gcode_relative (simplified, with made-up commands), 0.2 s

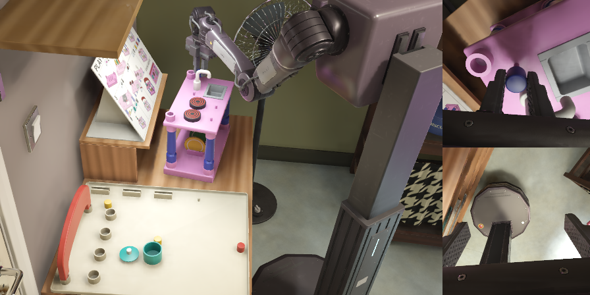R 410 -171 1220, 0 0 -100, 0 -100 0, 110. L 611 192 1039, 0 1 -100, -96 -29 0, 23. Base. Camera -754 1027 1995, 64 -45 -63, -53 -85 7

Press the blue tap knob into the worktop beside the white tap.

T2 G91 G1 X-0.8 Y1.1 Z0.4 A0.0 B0.0 C0.0 S12.4
